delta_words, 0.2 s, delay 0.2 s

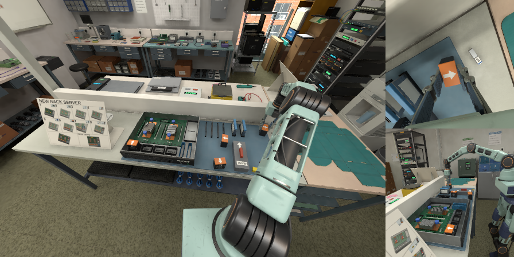R 490 630 599, 0 100 0, 94 0 -35, 37. Base. Head -1 47. Camera 698, 0 73 68, 100 0 0

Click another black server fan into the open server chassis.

R left 13 up 51 near 2 ccw 1 close 11
